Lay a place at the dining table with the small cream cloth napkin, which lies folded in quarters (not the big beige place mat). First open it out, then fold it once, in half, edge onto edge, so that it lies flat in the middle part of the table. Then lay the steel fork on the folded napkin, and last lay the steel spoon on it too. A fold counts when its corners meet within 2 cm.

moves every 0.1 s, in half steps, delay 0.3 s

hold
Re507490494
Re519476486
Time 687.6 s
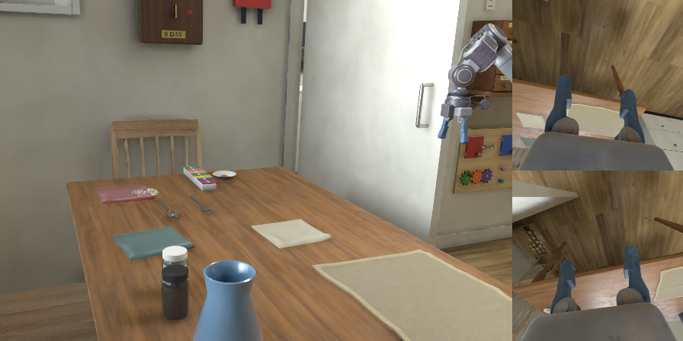C515 R644567606500600500539500408072e679495648 L674562530500600500539500408072e731484513

Re531464476
Re536458468
Re540458465
hold
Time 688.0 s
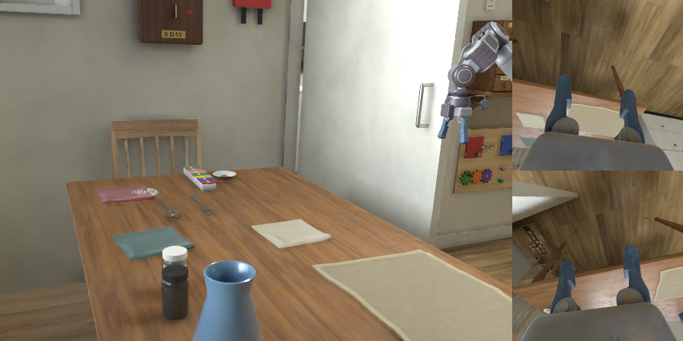C515 R644567606500600500539500408072e682492646 L674562530500600500539500408072e731484513

hold
hold
hold
hold
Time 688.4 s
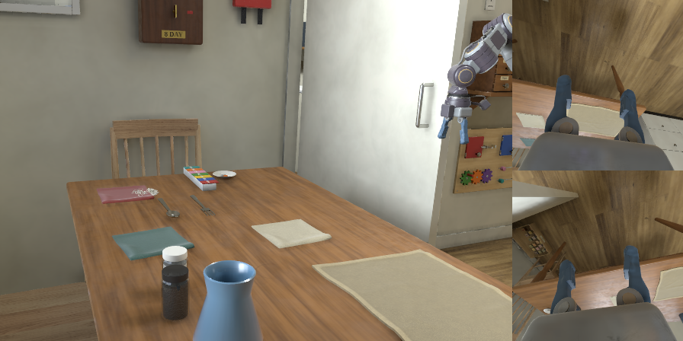C515 R644567606500600500539500408072e686487642 L674562530500600500539500408072e731484513

hold
R500494500 L500494500
R500480500e503480497 L500480500e500482500
R500462500e503462497 L500462500e500464500
R500444500e503446497 L500444500e502448501
R500438500e504442499 L500436500e502442501
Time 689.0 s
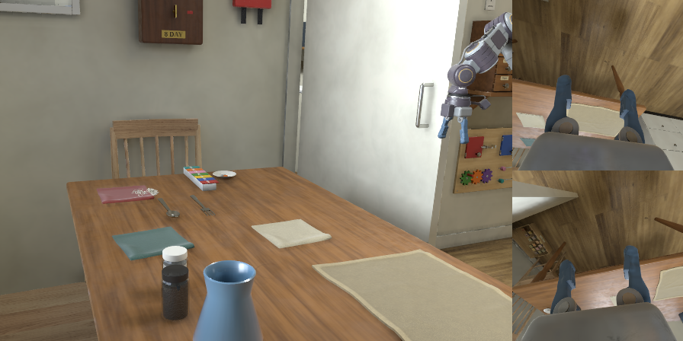C515 R644566606500600500539500408072e687486642 L674561530500600500539500408072e731484513

R500438500e504440499 L500436500e502442501
R500440500e502442499 L500440500e501442502
R500442500e500442500 L500442500e500442500
R500442500e500442500 L500444500e500442500
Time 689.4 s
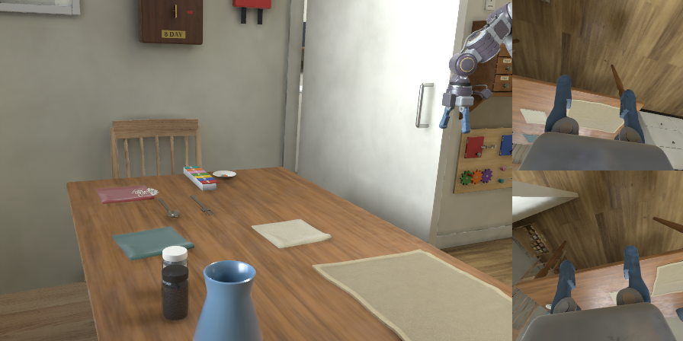C515 R644557606500600500539500408072e687477641 L674552530500600500539500408072e732475513

R500450500e496444501 L500450500e498444499
R500464500e494454500 L500464500e493454498
hold
hold
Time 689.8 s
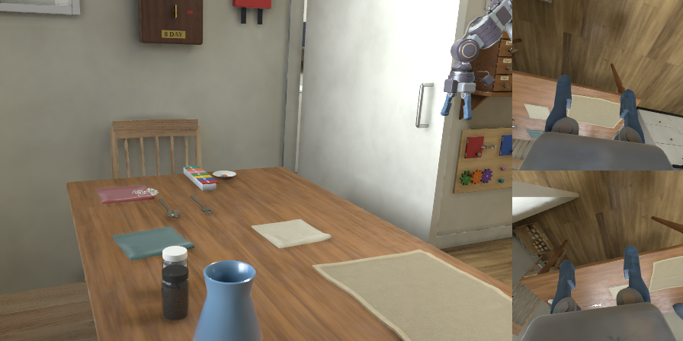C515 R644548606500600500539500408072e687468641 L674543530500600500539500408072e732466513

L500498500
hold
hold
B503500500
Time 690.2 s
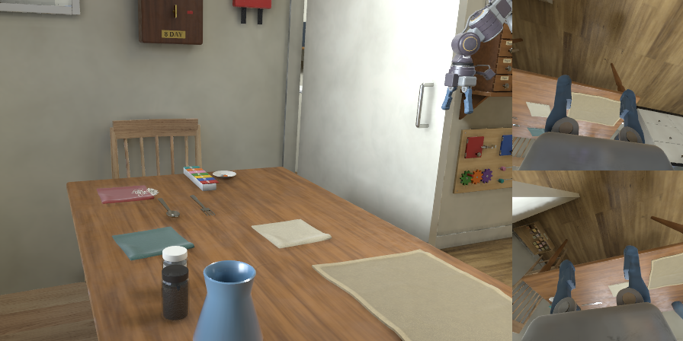C515 R644545606500600500539500408072e687464641 L674541530500600500539500408072e731463513

B510500500
B521500500
B532500500
B542500500
B551500500
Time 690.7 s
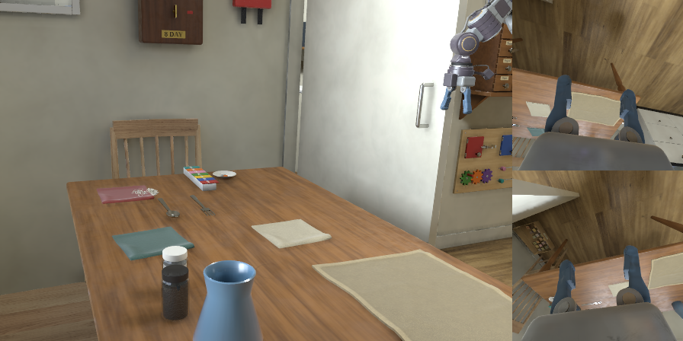C515 R641545604500600500539500408072e683464640 L671541528500600500539500408072e727463511

B558500500
B562500500
B565500501
B567500501
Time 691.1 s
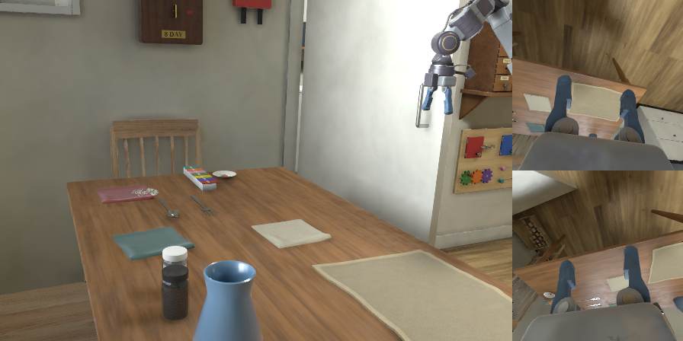C515 R621545596500600500539500408072e663464631 L651541520500600500539500408072e707463503

B566500500
B563500500
B559500500
B553500500
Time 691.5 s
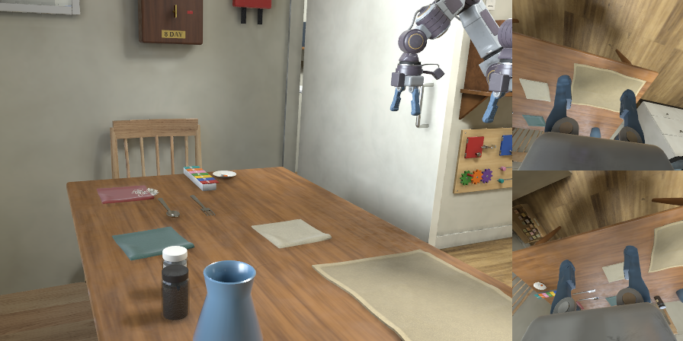C515 R594545584500600500539500408072e637464620 L624541508500600500539500408072e681463492

B545500500
B535500500
B525500500
B515500500
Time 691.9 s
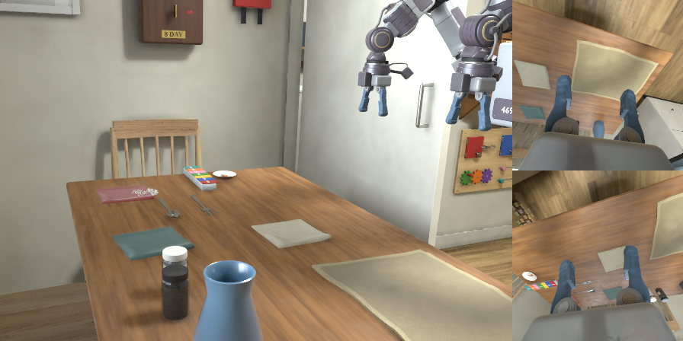C515 R572545575500600500539500408072e615464611 L602540499500600500539500408072e659463482

B506498500
B503492500
B507482500
B513470500
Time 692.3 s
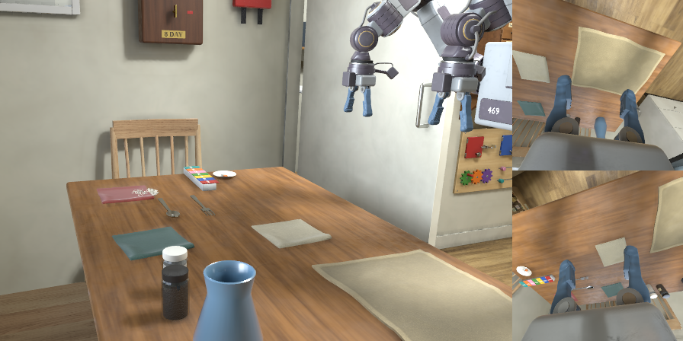C515 R565545572500600500539500408072e608464608 L595541496500600500539500408072e652463480

B518460499
B522452499
B525446499
B526442500
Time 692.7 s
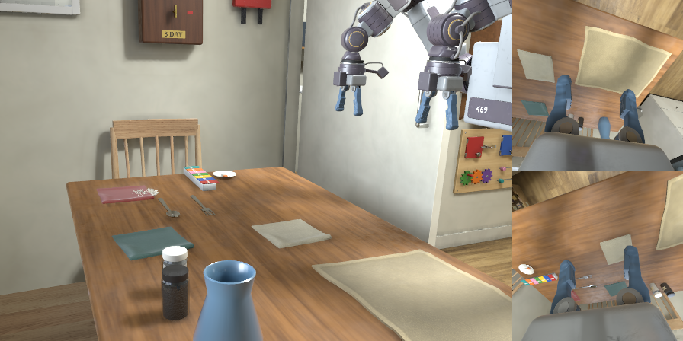C515 R557545581500600500539500408072e599464617 L587541505500600500539500408072e643463488

B526440499
B526441499
B525444499
B523449500
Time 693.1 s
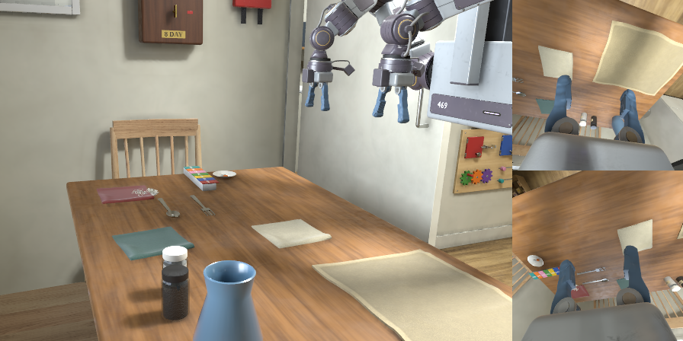C515 R537545600500600500539500408072e580464636 L567541524500600500539500408072e624463507

B519456500
B515465499
B511475499
B507485500
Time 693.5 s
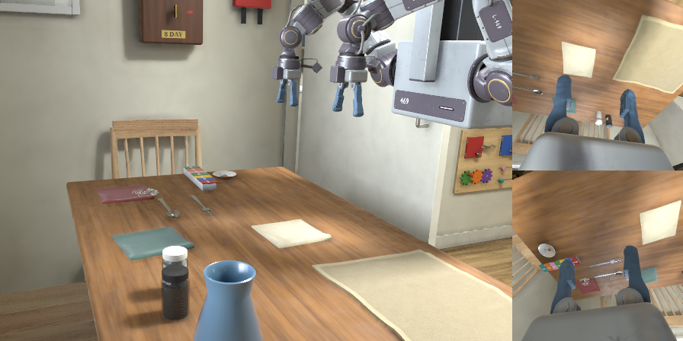C515 R519545617500600500539500408072e562464653 L548541541500600500539500408072e605463524

hold
hold
hold
hold
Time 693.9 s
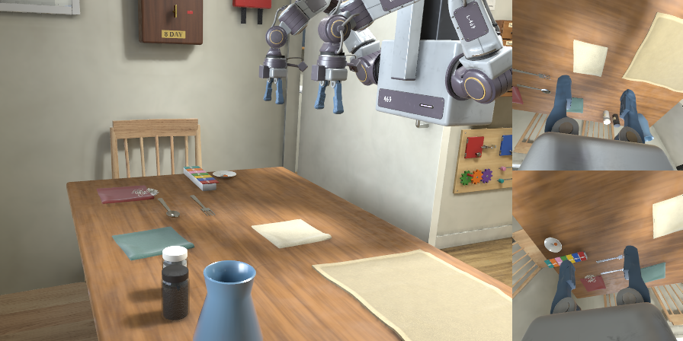C515 R513545623500600500539500408072e556464658 L542541547500600500539500408072e599463530

hold
hold
R499510496500500500460 L499512502500492500460
R496520495500500500460 L495524506500484500460
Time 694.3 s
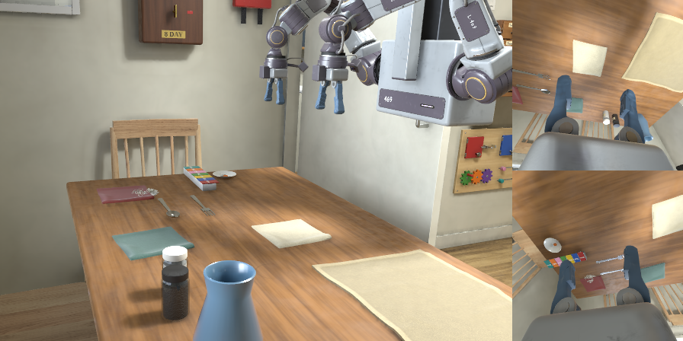C515 R513545623500600500539500408072e556464658 L543541546500600500539500408072e600463529

R491534490500498500460 L491542511500472500460
R488544489 L488556514500462500500
R487552485500498500460 L486566517500454500460
R487556485500498500467 L484572517500452500500
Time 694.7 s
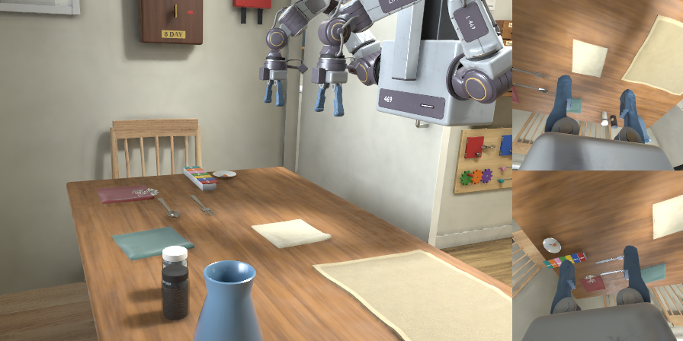C515 R513548622500600500539500408066e554465657 L542544547500600500545500411065e598464529

R487558483 L484572517501450502500
R487558483 L484574517501450502500
R485558484498498501500 L484574517501450502500
R485558486 L485574519500450500500
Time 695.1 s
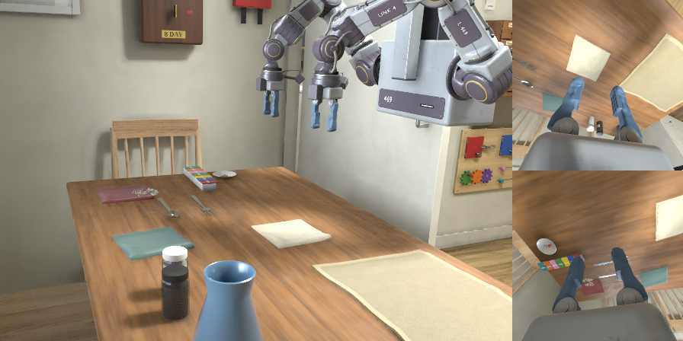C515 R511556620500600500540500408031e549469654 L540555550500600500566500425030e590470529

R485558486498496501500 L485574519500450500500
R487558483 L485574519500450500500
R487558483 L484574517501450502500
R487558483501498502500 L484574517501450502500
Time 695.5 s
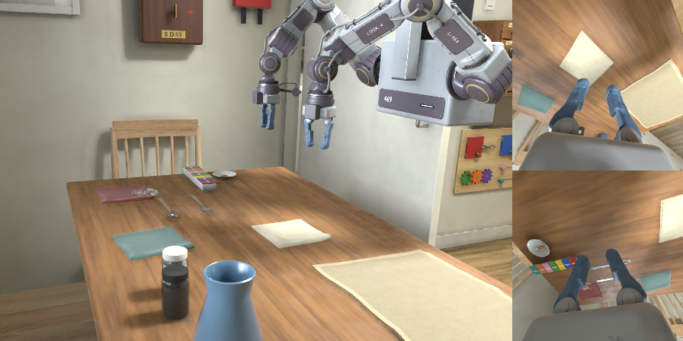C515 R508566617500600500541500409025e543474651 L537566553501600500584499446025e583478529

R487558483 L484574517501448502500
R487558483501498502500 L485574519500448500500
R487558485500496500500 L483574520500450500500
R485558484 L485574519500450500500
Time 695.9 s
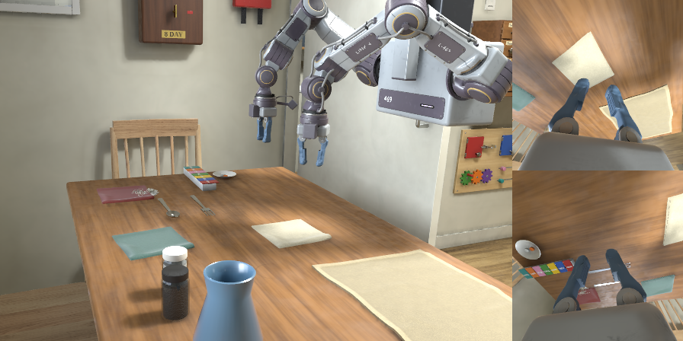C515 R506575615500600500542500409025e538479646 L535578556500600500596500472025e576487531

R485558486 L484574517501450502500
R485558484 L484574517499450502500
R487558483498498501500 L484574517499450502500
R487558483 L484572517500450500500
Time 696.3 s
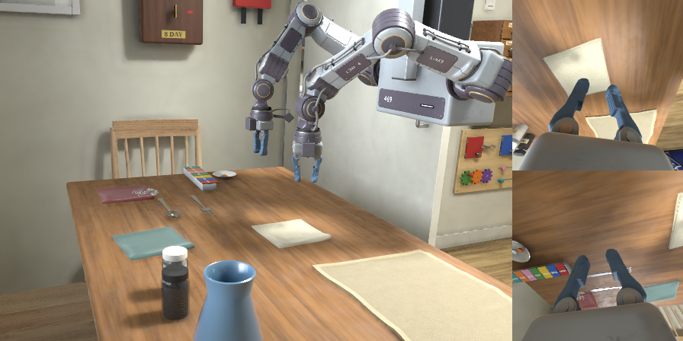C515 R504584612500600500544500410025e534485642 L532590559501600500600499499025e572498533

R487558485500498500500 L484572517500450500500
R487554485501498502500 L486568517500454500500
R488546489501498502500 L488558514501462502500
R491534490 L491544511501470502500
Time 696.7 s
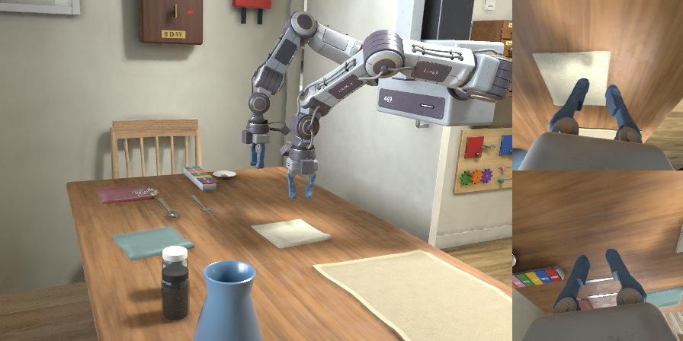C515 R501594610501600500544500410025e530493637 L530602561501600500596499527025e569509537

R494520493 L494526508
R497510497
hold
hold
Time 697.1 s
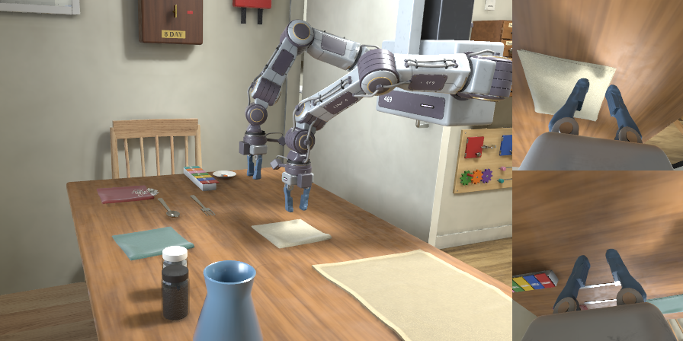C515 R500600608500600500545500411025e529498634 L528610563500600500590500544025e568517540

hold
L500514500
L498526499
L498534499
L498532501
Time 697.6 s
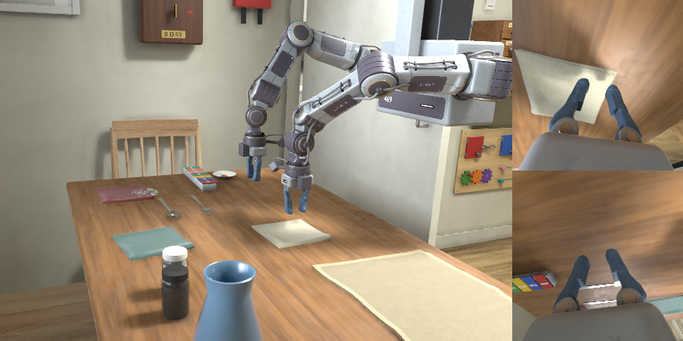C515 R500600608500600500545500411025e529498634 L528610564500600500589500545025e568518540

L500528500
L500524500
L500518500
hold
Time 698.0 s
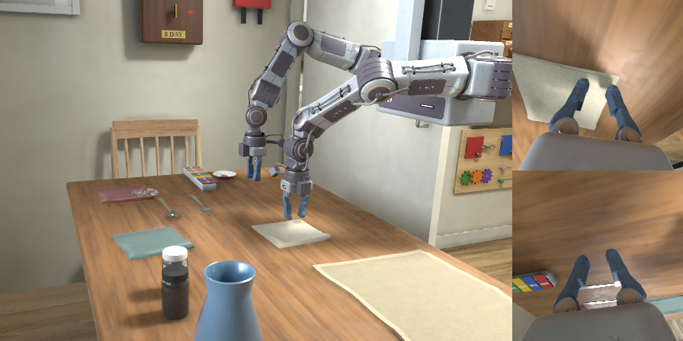C515 R500600608500600500545500411025e529498634 L528615564500600500589500545025e568523542

hold
hold
hold
L500504500
L500502500
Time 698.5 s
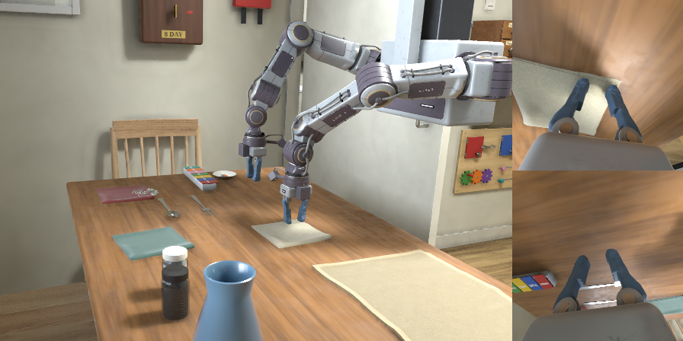C515 R500600608500600500545500411025e529498634 L528617564500600500589500545025e569524543

L500500500
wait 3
L500502500500500500490
L500502500500498500490
L500502500500500500490
hold
L502500499500500500493
hold
L500500500
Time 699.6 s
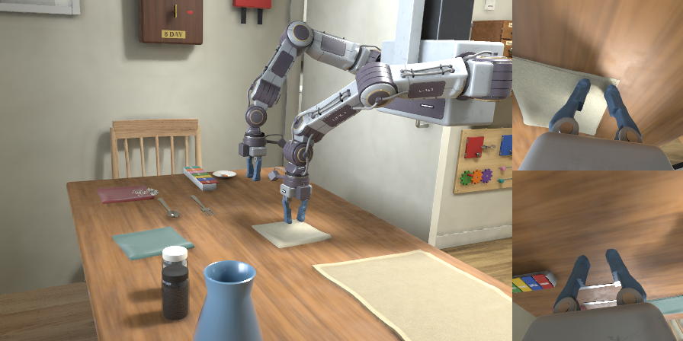C515 R500600608500600500545500411025e529498634 L528617563500600500589500546015e568524542

hold
hold
hold
hold
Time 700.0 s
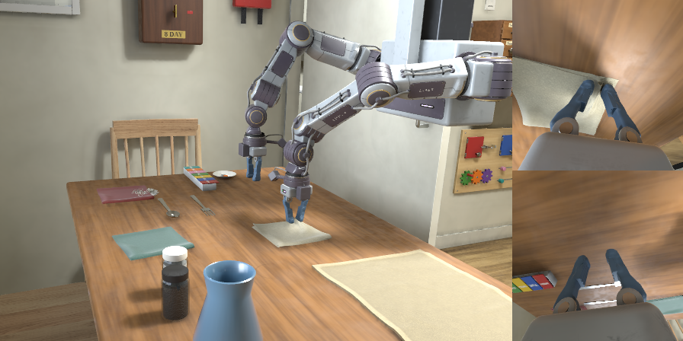C515 R500600608500600500545500411025e529498634 L528617563500600500589500546011e568524542

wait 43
L500498500500500500494
L500498500500500500494
L500498500500500500494
L500498500
hold
hold
